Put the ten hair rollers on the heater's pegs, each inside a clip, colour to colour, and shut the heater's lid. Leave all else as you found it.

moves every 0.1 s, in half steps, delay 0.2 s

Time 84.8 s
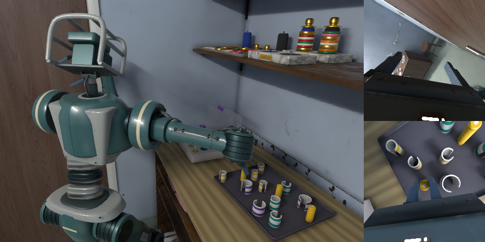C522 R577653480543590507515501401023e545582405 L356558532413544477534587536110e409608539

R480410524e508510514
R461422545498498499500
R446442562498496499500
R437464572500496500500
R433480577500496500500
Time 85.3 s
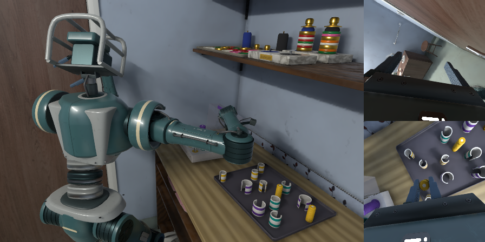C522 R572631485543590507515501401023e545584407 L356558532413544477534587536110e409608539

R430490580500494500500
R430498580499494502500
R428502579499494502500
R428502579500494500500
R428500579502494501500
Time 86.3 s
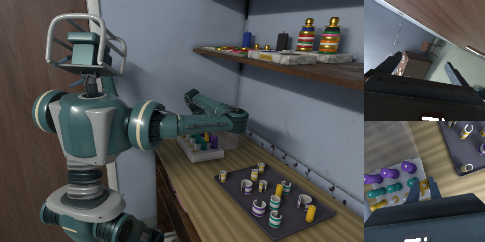C522 R535625528542590511525500403023e553582460 L356558532413544477534587536110e409608539

R430500580500494500500
R431502578500494500500
R434506575
R440512567e448498568
R456518547503498499500
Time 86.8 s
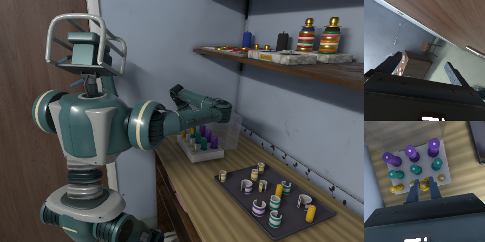C522 R516625550541590513530500405023e542583486 L356558532413544477535587536110e409608539

R476518529
R491514512
hold
R500500500
hold
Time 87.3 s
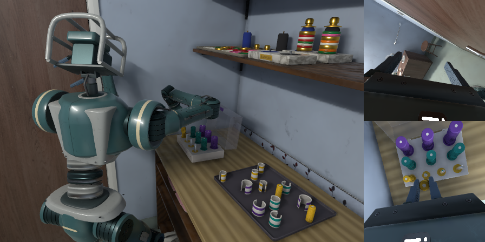C522 R506629561541590514531501405023e533584497 L356558532413544477534587536110e409608539

R502500501
R512504503
R522510504
R529518507
R531522510
R519522505
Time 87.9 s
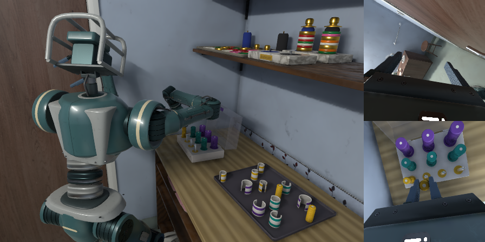C522 R508630561541590514531501405023e533584496 L356558532413544477534587536110e409608539

R508520501
R500520500
R500522500
R500532500
R498540499
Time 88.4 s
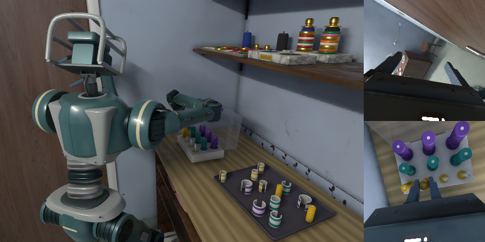C522 R512636563541590514531501405023e535587495 L356558532413544477534587536110e409608539

R498538499
R500528500500500500515
R500514500
hold
hold
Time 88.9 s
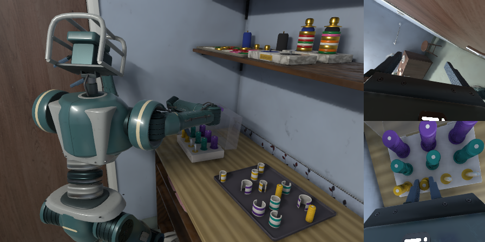C522 R512645563541590514531501405027e534591495 L356558532413544477534587536110e409608539

hold
hold
R500462500
R506428496
R526428472500500500503
R550454442
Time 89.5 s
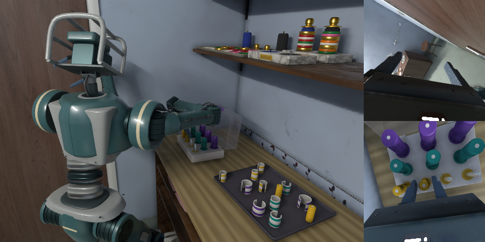C522 R512643563541590514531500405038e534590495 L356558532413544477534587536110e409608539

R566476425499502502500
R570488420499504502500
R570496420498506499500
R570498420498508499500e539492410
R570500420500510500500
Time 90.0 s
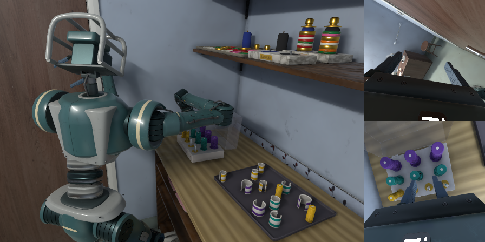C522 R525631548541590514530501405041e546585479 L356558532413544477534587536110e409608539

R570500420500510500500
R570500420498508499500
R571500418498508499500
R571500418500510500500
R572500421500510500500
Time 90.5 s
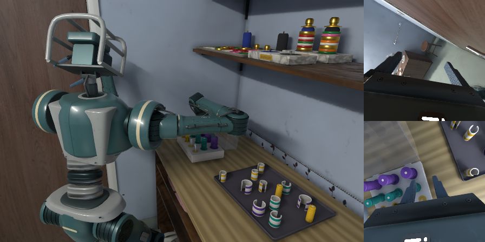C522 R544631526542590510522501403041e554584453 L356558532413544477534587536110e409608539

R572498421500508500500
R570498420500508500500
R570500420500510500500
R573500419498510499500
R573500419498510499500e475498426
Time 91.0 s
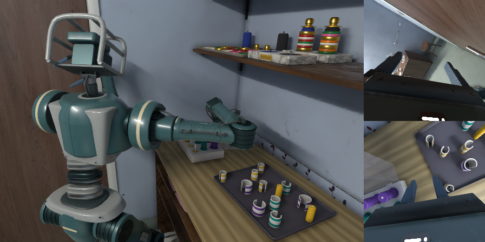C522 R563630504542590507514501401041e553583426 L356558532413544477534587536110e409608539

R570500420500508500500e473502432
R570500420500508500500e473504438
R571500418500510500500
R571502418501510498500
R570506420501508498500
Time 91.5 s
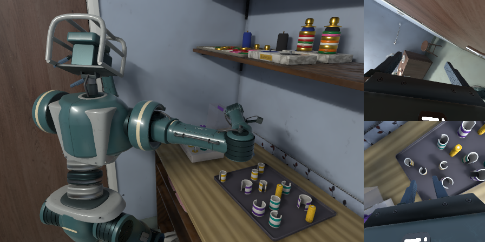C522 R582630481543590503506500400041e545583406 L356558532413544477534587536110e409608539

R569514422498508499500
R566524425498506499500e482502474
R558542435500504500500e488506482
R546556447501504498500e494506489
R527552470
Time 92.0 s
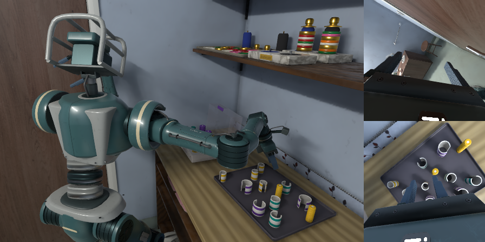C522 R601634460543590499499500400041e539583396 L356558532413544477534587536110e409608539

R510540487
R501522496
hold
hold
hold
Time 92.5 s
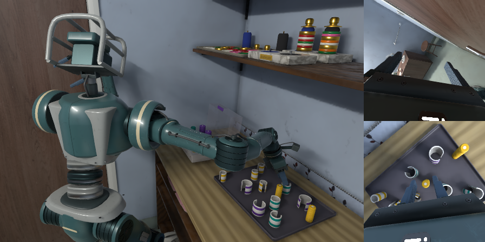C522 R607645452543590499497500400041e538583395 L356558532413544477534587536110e409608539

R497512501
R497524503
R497538501
R500544500500500500492
R500538500
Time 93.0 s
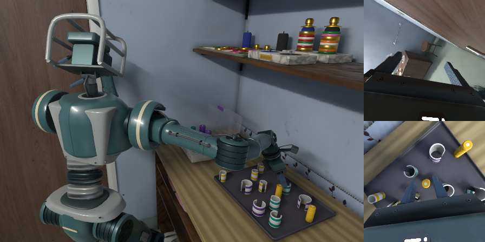C522 R607649452543590499497501400041e538583395 L356558532413544477534587536110e409608539

R499528502
R498514499
hold
hold
R500500500499500502487
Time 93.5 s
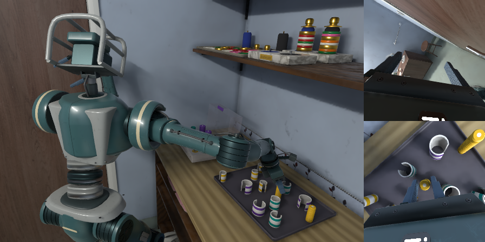C522 R607656452543590499497500400033e540583397 L356558532413544477534587536110e409608539

hold
R500502500500500500500
hold
R500502500
R500502500500500500496
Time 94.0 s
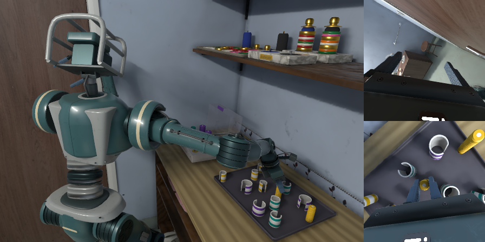C522 R607656452543590499497500400023e540583397 L356558532413544477535587536110e409608539

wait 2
R500486500
R500466500e495504492
R502442501e491506486
R499424504
R490410513
R478406524
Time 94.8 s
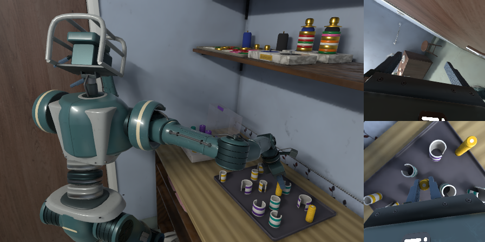C522 R607649452543590499497500400023e538584395 L356558532413544477534587536110e409608539

R458420542500496500500
R441442558500494500500
R430464569500494500500e517506522
R423480575499492502500
R421492576499490502500
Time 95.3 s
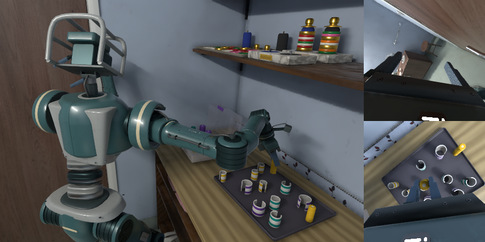C522 R598628461543590500499500400023e538582396 L356558532413544477534587536110e409608539

R422498575500490500500
R422500575502490501500
R421500576501490503500
R421500576499490502500
R421502576500490500500
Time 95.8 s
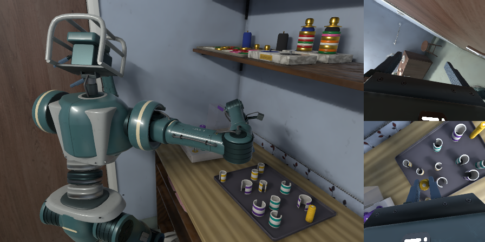C522 R577625481543590504508500400023e545582405 L356558532413544477534587536110e409608539

R422502575500492500500
R422500575499492502500
R421500576499490502500
R421500576500490500500e513498599 Le500498500
R422500575500490500500
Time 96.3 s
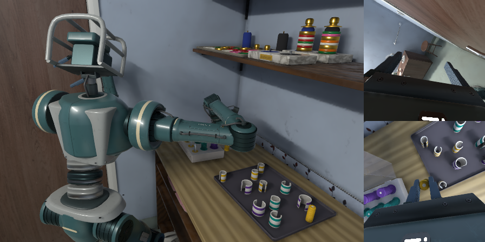C522 R556625502543590507516500401023e553583427 L356558532413544477534587536110e409608539

R423500575502490501500
R422502575502490501500
R421500576500490500500
R421500576500492500500
R423502575500492500500e467494601
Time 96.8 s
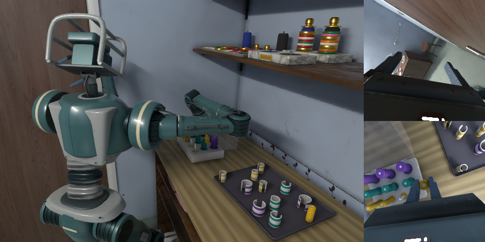C522 R535625523542590511525501403023e554583455 L356558532413544477534587536110e409608539

R427506570e462480591 Le501500498
R432510564502496501500e461484579
R452516546e471498553
R473520526e482504529
R489514511
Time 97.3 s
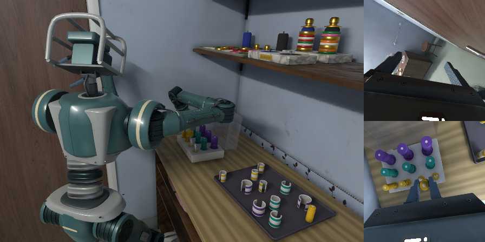C522 R515626542541590513531500405023e544581481 L356558532413544477535587536110e409608539

hold
R500500500
hold
R502500501
R512504503
R522510504
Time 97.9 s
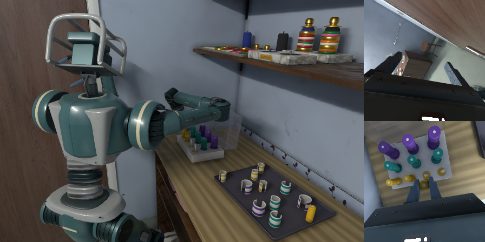C522 R511629546541590514531501405023e542582486 L356558532413544477534587536110e409608539

R528518506
R528524506
R517524505
R508520501
R500518500
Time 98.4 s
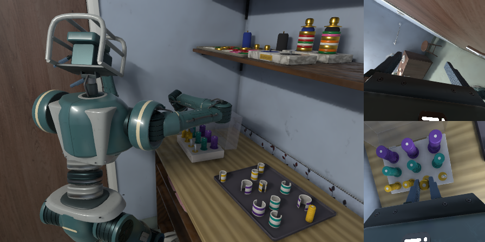C522 R517632547540590514531501405023e543583483 L356558532413544477534587536110e409608539

R500522500
R500532500
R500540500
R498538499
R498528499500500500515
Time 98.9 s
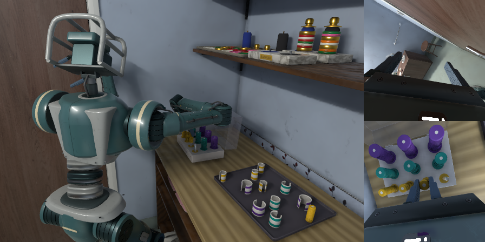C522 R518639547541590514531501405023e543586483 L356558532413544477534587536110e409608539

R500514500
hold
hold
hold
hold
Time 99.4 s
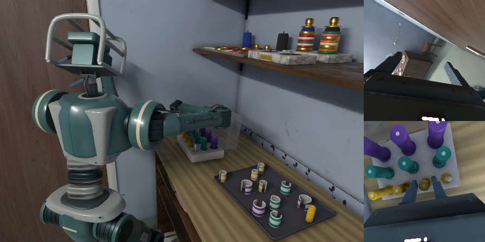C522 R517645548541590514531501405038e543589483 L356558532413544477534587536110e409608539

R500462500
R504428495
R527430470500500500503
R554454439
R569476422500504500500
R571488416500506500500
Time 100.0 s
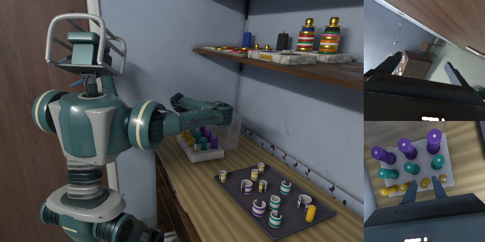C522 R520634545541590514531501405041e545585480 L356558532413544477535587536110e409608539

R574496415498508499500
R574500415498510499500
R574500415500512500500
R574500415500512500500
R574500415498512499500
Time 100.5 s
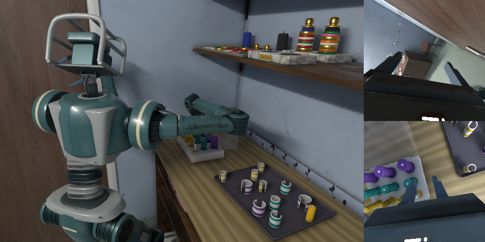C522 R539631522542590512526501403041e554584452 L356558532413544477534587536110e409608539

R572500414498512499500
R574500415500512500500
R574498415500512500500
R573498417500512500500e470504413
R574500415500514500500e467506420
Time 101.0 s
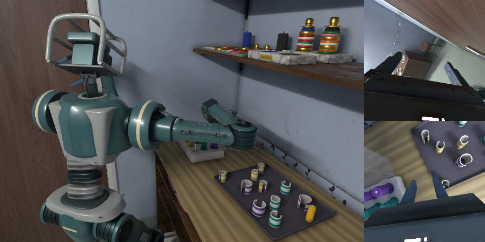C522 R559631499542590507515501401041e552583422 L356558532413544477534587536110e409608539

R574500415498514499500e464506428 Le501500498
R574498415499512497500e465502437
R574500415501512498500e464502445
R574500415500512500500e467502453
R574500415500512500500e471502463
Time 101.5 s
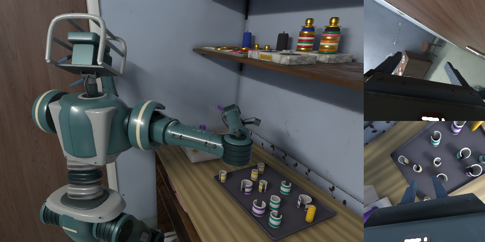C522 R578631476543590502503500400041e542584401 L356558532413544477534587536110e409608539

R574500415498512499500e476500469
R574500415499514497500e479502477
R574498415501514498500e485504483
R574500415500512500500
R574504415500510500500
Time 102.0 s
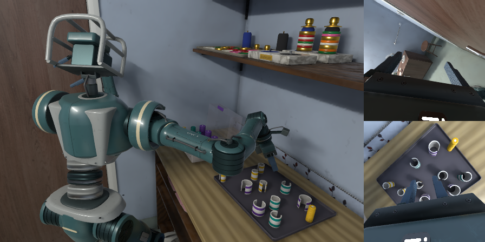C522 R598631452543590496491500400041e535585391 L356558532413544477534587536110e409608539

R574512415499510497500
R568524419499508497500e501508503
R560542429498506499500
R550556444500504500500
R529554469
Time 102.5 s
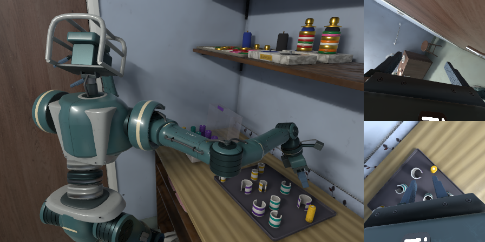C522 R618634429542590493482500402041e534585390 L356558532413544477535587536110e409608539

R511544487
R503524499
hold
R499500502
hold
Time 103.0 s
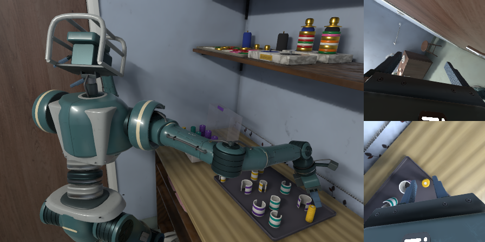C522 R625646421542590492480501402041e535586392 L356558532413544477534587536110e409608539

R500502500
R500512500
R500524500
R500536500e501510503
R500544500500500500492e504512506
R500538500e504508506
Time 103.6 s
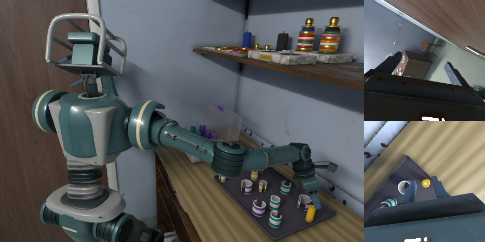C522 R625648421542590492480500402041e536587392 L356558532413544477534587536110e409608539

R500526500
R498514499
R500504500
hold
R500500500500500500488
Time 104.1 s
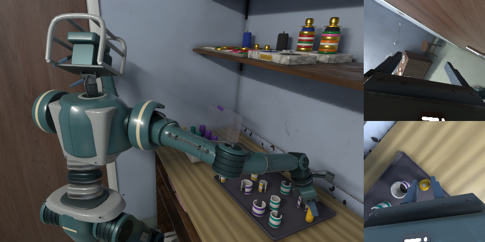C522 R625656421542590492480500402033e537588394 L356558532413544477534587536110e409608539

hold
hold
R500502500500500500496
hold
hold
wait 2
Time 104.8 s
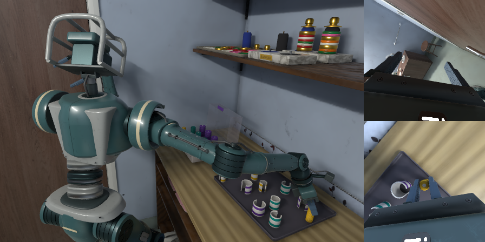C522 R625657421542590492480500402023e537588394 L356558532413544477535587536110e409608539

R500470500
R499436502
R493412508e492488488
R485404516e488494487
R471408531498498499500
R453422548500496500500
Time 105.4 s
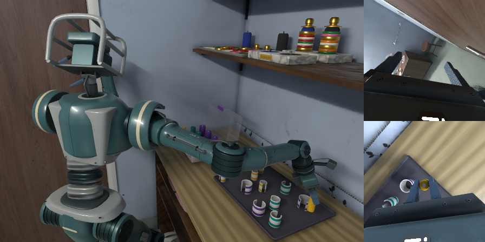C522 R623642422542590492480501402023e535586392 L356558532413544477534587536110e409608539

R439444562500492500500
R431464572500490500500
R425482576499490502500e495502496
R423494577501488503500e500506500
R422500579502486501500e504502506
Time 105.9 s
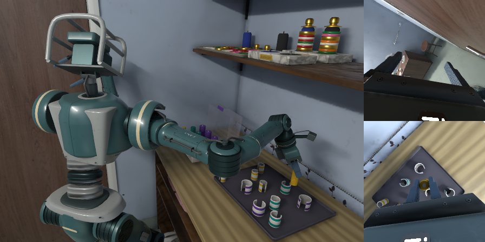C522 R609626437543590494486500401023e532584389 L356558532413544477534587536110e409608539

R421502581502488501500e509498510
R421504581501488503500e517500517
R422502579501486503500e521500523
R422502579499486502500e525500529
R422502579499488502500
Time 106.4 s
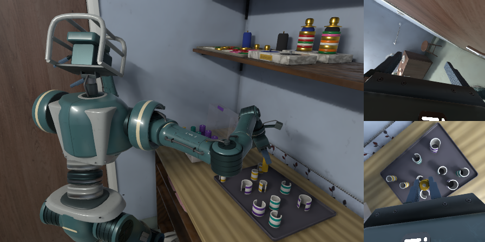C522 R588625458543590499498500400023e534584390 L356558532413544477534587536110e409608539

R423502577499488502500
R423500577502488501500
R423500577502488501500
R423500577499488502500
R423502577499488502500
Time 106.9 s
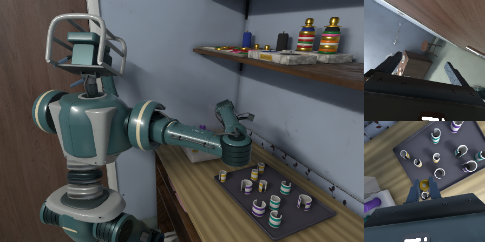C522 R567625480543590504509500400023e542583401 L356558532413544477534587536110e409608539

R421502576500486500500
R423500577500486500500
R423500577500488500500
R423502577500488500500e517498612 Le500498500
R423500577502488501500e505492614
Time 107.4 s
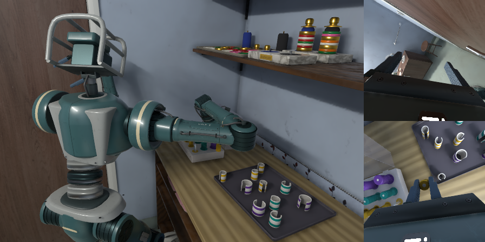C522 R546625501542590509521500402023e552583425 L356558532413544477535587536110e409608539

R423500577502490501500
R423502575499492502500
R427506572499494502500
R433510566
R452518546500498500500
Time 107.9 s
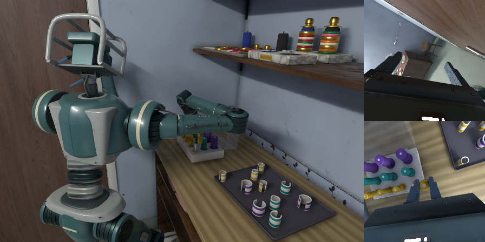C522 R526626522541590513530500405023e553583456 L356558532413544477534587536110e409608539

R473522526
R489514511
hold
R500500500
hold
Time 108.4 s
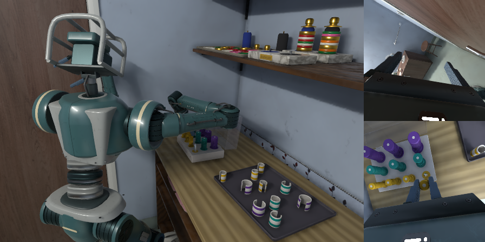C522 R516630531541590513531500405023e549584473 L356558532413544477535587536110e409608539

R502500501
R512504503
R523510507
R529518507
R528522506
R517520505
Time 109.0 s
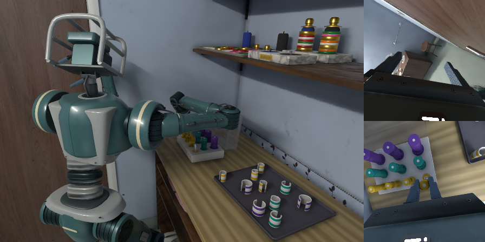C522 R520631532541590513531500405023e549585471 L356558532413544477534587536110e409608539

R506518502
R500518500
R500522500
R500532500
R500540500
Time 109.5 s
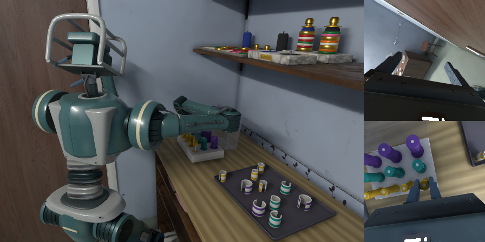C522 R523637533541590513531500405023e550587469 L356558532413544477534587536110e409608539

R498538499e500508500
R498528499502500501515
R500514500
R500504500
hold
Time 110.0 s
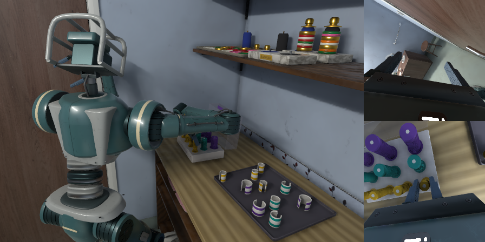C522 R523645533541590514531500405031e550590469 L356558532413544477534587536110e409608539

hold
hold
R500462500
R504428495500500500523
R526430467
R550456438
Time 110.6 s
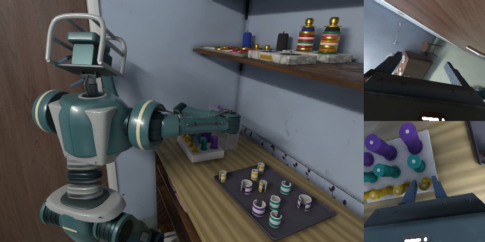C522 R523642533541590514531501405038e550589469 L356558532413544477534587536110e409608539

R565476420
R570488415
R568496415
R568500415
R568500415
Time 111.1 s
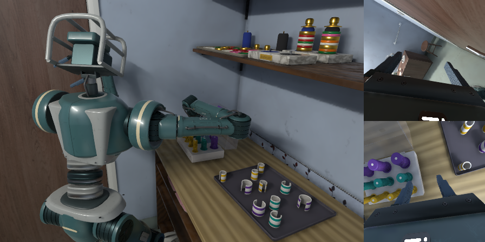C522 R536631517541590514531501405061e554584447 L356558532413544477534587536110e409608539

R570500414
R570500414501500498500e461496380
R568500413e452500391
R568504415e446500397
R570512415e442498411
